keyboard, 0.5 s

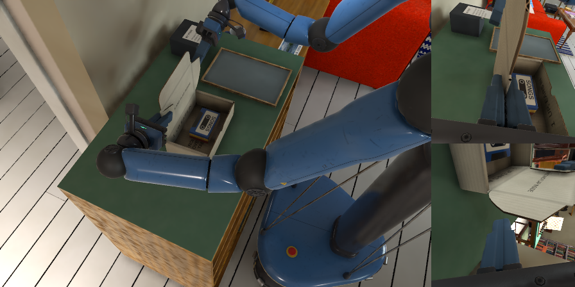R -60 773 779, -46 49 -74, -8 -85 -52, 0. L -137 748 543, 41 37 83, 90 -3 -44, 7. Base. Camera 903, 0 85 52, 100 0 0

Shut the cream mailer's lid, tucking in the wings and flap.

R> d35 r2 s52 k1 e1 L> x7
